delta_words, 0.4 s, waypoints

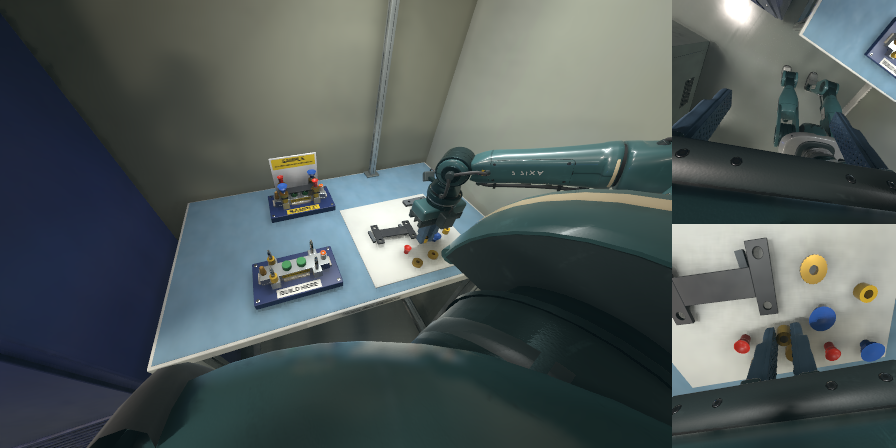R 233 442 386, 0 100 0, 95 0 30, 16. L -332 140 20, 0 100 0, 82 0 57, 110. Base. Head -34 46. Camera 476, 0 71 70, 100 0 0

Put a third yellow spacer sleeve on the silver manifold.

R left 56 up 46 near 11 tipaway 0 close 15 L right 0 E501500
